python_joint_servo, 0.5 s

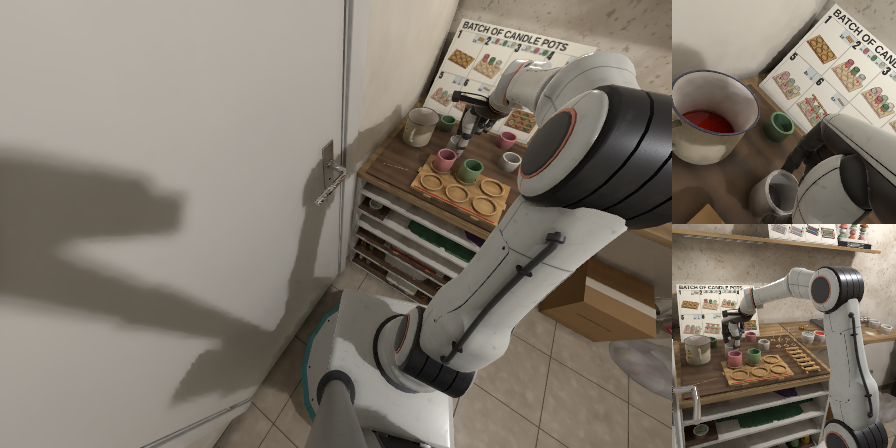R joints 12 18 95 -3 36 -19, 723 -110 61, 0 0 -100, 99 -13 0, 32, tips 21 30 177, 21 104 178, 9 62 103, -14 57 92, -30 56 82. Torso joints 377. Camera 8 170 578, 50 11 -86, 21 -98 0
arm.servo_j([0.215, 0.308, 1.654, -0.047, 0.620, -0.324])
arm.gripper.move(0.032)
arm.move_thumb(0.021, 0.030, 0.177)
arm.move_index(0.021, 0.104, 0.178)
arm.move_middle(0.009, 0.062, 0.103)
arm.move_ring(-0.014, 0.057, 0.092)
arm.move_little(-0.030, 0.056, 0.082)
torso.move(0.377)

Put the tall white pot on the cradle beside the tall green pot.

arm.servo_j([0.222, 0.282, 1.635, -0.062, 0.673, -0.341])
arm.gripper.move(0.016)
arm.move_thumb(0.022, 0.043, 0.175)
arm.move_index(0.022, 0.091, 0.176)
arm.move_middle(0.009, 0.062, 0.094)
arm.move_ring(-0.014, 0.058, 0.084)
arm.move_little(-0.030, 0.058, 0.076)
